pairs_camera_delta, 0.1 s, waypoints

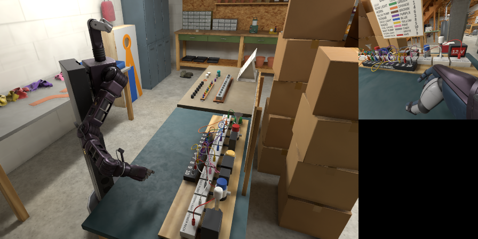R -157 249 1059, 29 26 92, 93 17 -33, 35, tips 13 7 104, 13 72 105, 6 37 63, -8 34 55, -18 33 50. Base. Camera 838, -2 -87 -50

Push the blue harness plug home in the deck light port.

position x=-9 y=+6 z=-6 rotation rx=+2.1 ry=+2.1 rz=+0.5 grip=-1 index index_x=+0 index_y=+0 index_z=+0 middle middle_x=+0 middle_y=+0 middle_z=+0 ring ring_x=+0 ring_y=+0 ring_z=-1 little little_x=+0 little_y=+0 little_z=+0 | base forward=+0 left=+0 turn_left=+0.0
